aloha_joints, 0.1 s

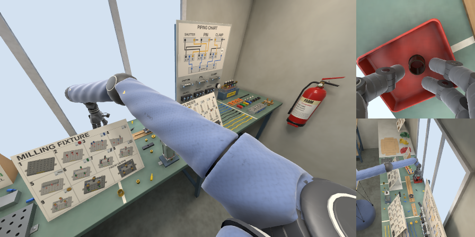R joints 100 -14 -136 35 -66 44 -11, 1006 126 37, -1 0 -100, -92 40 0, 30, tips 0 -28 177, 15 29 178, -15 20 176. Torso joints 639. Base. Camera 137 -43 633, 73 -39 -57, -47 -88 0
[1.746, -0.249, -2.378, 0.618, -1.150, 0.776, -0.194, 0.20, 0.000, -0.028, 0.177, 0.015, 0.029, 0.178, -0.015, 0.020, 0.176, 0.639, 0.000, 0.000, 0.000]

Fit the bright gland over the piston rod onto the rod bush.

[1.781, -0.234, -2.360, 0.650, -1.169, 0.778, -0.197, 0.23, 0.000, -0.029, 0.177, 0.015, 0.028, 0.178, -0.015, 0.027, 0.178, 0.639, 0.000, 0.000, 0.000]
